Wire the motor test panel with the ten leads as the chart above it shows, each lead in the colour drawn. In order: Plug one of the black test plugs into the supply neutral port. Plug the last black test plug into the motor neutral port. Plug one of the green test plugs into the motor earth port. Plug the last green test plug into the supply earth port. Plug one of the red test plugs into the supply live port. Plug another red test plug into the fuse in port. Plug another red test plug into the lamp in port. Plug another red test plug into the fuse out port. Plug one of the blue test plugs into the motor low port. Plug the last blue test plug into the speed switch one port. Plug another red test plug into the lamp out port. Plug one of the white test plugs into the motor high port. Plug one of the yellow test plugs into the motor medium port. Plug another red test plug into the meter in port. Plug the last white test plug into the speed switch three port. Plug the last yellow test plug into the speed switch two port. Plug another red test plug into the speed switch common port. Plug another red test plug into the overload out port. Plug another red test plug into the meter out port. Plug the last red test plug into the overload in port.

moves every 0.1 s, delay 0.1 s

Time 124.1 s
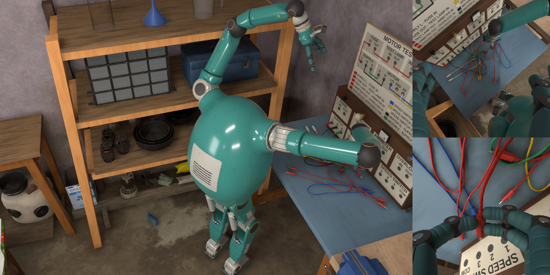C542 R683816549521598497541494591004t500488629i512510631m488510631e649732484 L618688585551585488457513410126t500575645i512426647m488426647e536674633

R491492534
R489490543
R488488550
R486487553
R486486554
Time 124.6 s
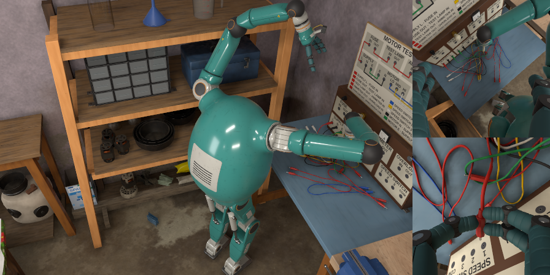C542 R678810570521598497542494591004t500488629i512509631m488510631e660740501 L618688585551585488457513410126t500575645i512426647m488426647e536674633

R486486553499499500500e516509550
R487487550498493501500e511505551
R488489545495487502500
R489489542494483502500
R489491541493482502500
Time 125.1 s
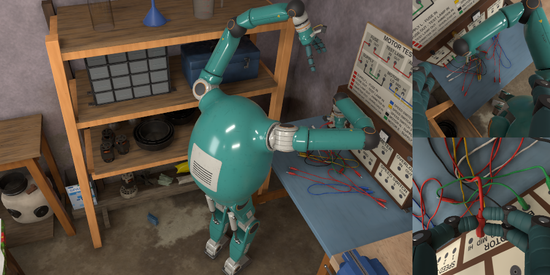C542 R671803597520598495530499595004t500488629i512509631m488510631e665744528 L618688585551585488457513410126t500575645i512426647m488426647e536674633

R489490542493482501500 L500500500
R489489542492482501500
R489489541492482501500
R489490541493482500500
R491491541493482499500
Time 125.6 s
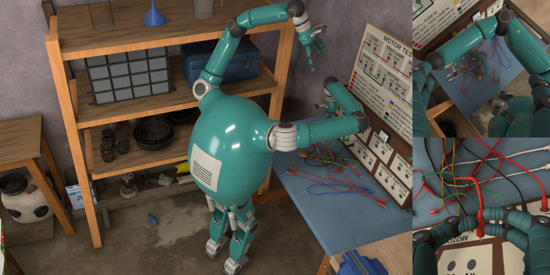C542 R666799617520597488500513599004t500488629i512509631m488510631e663744550 L618688585551585488457513410126t500575645i512426647m488426647e536674633

R494493541493482498500
R503498539494483498500
R513503534494484498500
R519507523496490499500
R519508513
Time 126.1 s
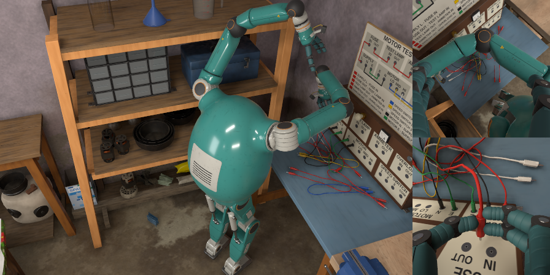C542 R667797639527594482468527591004t500488629i512509631m488510631e652743575 L618688585551585488458513410126t500575645i512426647m488426647e536674633

R513505505
hold
hold
hold
R506502502500499501500
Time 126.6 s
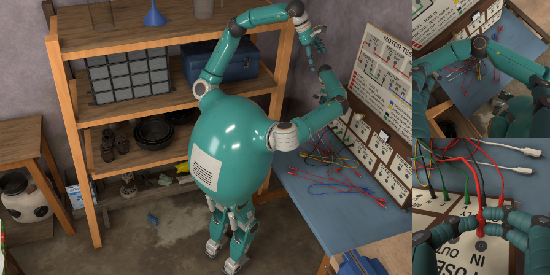C542 R671798641528594482467527590004t500488629i512509631m488510631e651744577 L618688585551585488457513410126t500575645i512426647m488426647e536674633

R512502503499498503500
R511502503499499503500
R507500503
R505499502
R504499501
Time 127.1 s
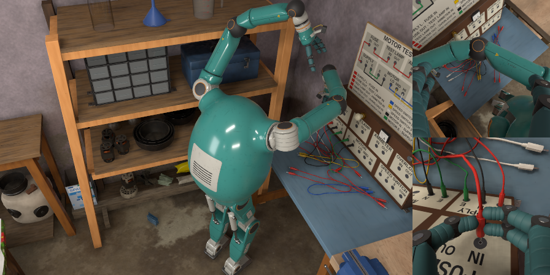C542 R675799642525595481464527590004t500488629i512509631m488510631e649744579 L618688585551585488457513410126t500575645i512426647m488426647e536674633

R504500501
R506500502
R508500503
R511500503
R512500504
